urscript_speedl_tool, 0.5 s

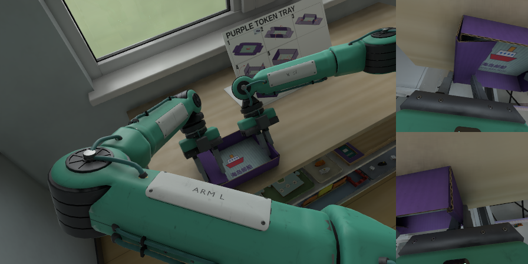R 113 607 462, 27 74 -62, 91 0 40, 7. L -61 576 383, 25 79 -56, 92 -1 40, 43. Base. Camera 633, -13 72 68, 98 18 0

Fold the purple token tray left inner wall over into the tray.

speedl(in_tool([0.000, 0.000, 0.000, 0.00, 0.00, 0.00]), a=5) # right
rq_move(241) # right
speedl(in_tool([0.023, -0.013, 0.022, -0.01, -0.19, 0.00]), a=5) # left
rq_move(188) # left
set_base([0.000, 0.000, 0.000])
